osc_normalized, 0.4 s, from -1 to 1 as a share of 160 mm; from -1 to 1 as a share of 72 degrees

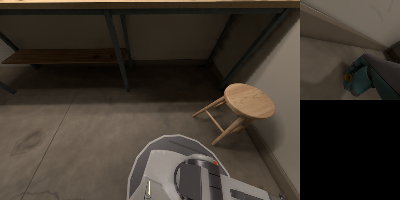R 68 -640 29, 0 1 -100, -45 -89 -1, 17, tips 15 30 122, 24 62 123, 6 62 123, -8 28 65, -16 31 57. Base. Camera 21 194 993, 54 20 -82, 34 -94 0

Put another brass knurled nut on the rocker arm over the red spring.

[0.059, 0.048, 0.495, 0.000, -0.001, 0.007, 0.95, 0.000, 0.000, 0.000, 0.000, 0.000, 0.000, 0.000, 0.000, 0.000, 0.001, 0.007, -0.004, 0.000, 0.000, 0.000, 0.000, 0.000, 0.000]
